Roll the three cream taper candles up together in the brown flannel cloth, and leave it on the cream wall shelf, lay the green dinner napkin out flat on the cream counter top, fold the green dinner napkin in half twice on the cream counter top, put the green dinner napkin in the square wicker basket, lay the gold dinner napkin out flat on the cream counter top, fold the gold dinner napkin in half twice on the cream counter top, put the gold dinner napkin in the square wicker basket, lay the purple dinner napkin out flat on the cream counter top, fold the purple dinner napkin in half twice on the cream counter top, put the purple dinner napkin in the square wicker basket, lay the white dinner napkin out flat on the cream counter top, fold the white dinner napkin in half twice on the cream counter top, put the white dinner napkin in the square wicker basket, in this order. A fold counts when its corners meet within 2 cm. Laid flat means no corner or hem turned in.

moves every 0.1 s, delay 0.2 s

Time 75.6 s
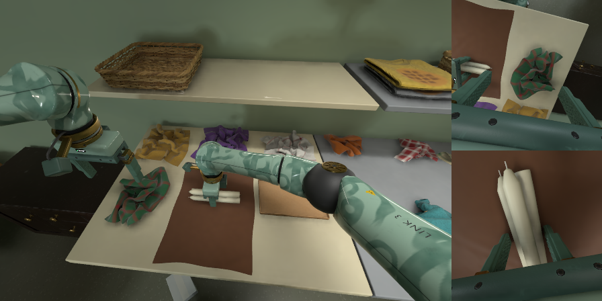C546 R487649334500600500511500599054e544574295 L429592314500600500401500511110e368537277 E506546

R501495500 L501501500
R501490500 L502503501
R501485500 L504506503
R501481500 L506508504
R501479500 L507509505
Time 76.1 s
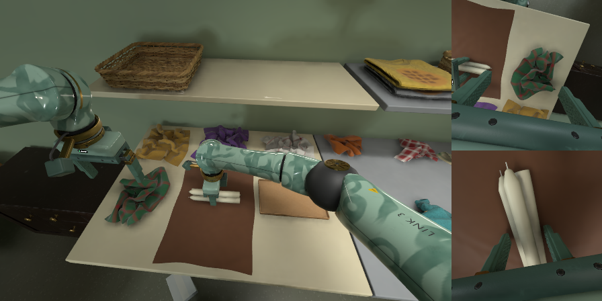C546 R487646334500600500510500599054e545573295 L430593315500600500401500511110e368538278 E506546

R501480499 L508510505
R501484500 L508511506
R501489500 L508511506500500500495
R502494500501504501500 L509510507501500500500
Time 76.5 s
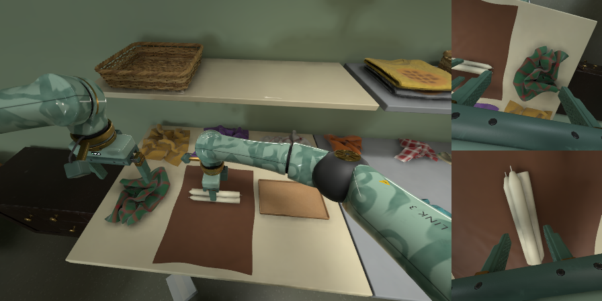C546 R488637334500600500511500599054e548569297 L433597317500600500401500511110e370539281 E506546

R503498501502507502497 L509509509503500500494
R504500503502510502500 L510510511503500499500
R504500505502511502500 L511510513503500499495
R505500507503512502500 L512510514504500499500
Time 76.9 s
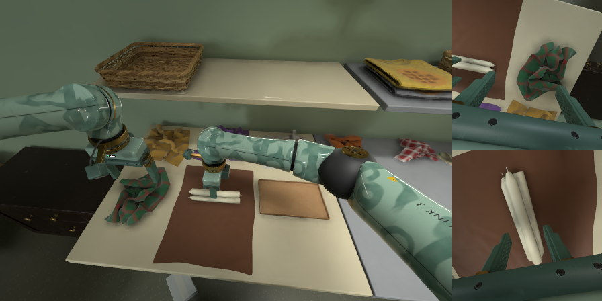C546 R489635334498600502518498598051e551567298 L437602321500600502401499511099e373540286 E506546

R507500508504513503500 L513510516505500499495
R507500509504514503500 L514511518505500500500
R508500510503515503496 L515511519504500500494
R509500512504516503500 L514511520504500499500
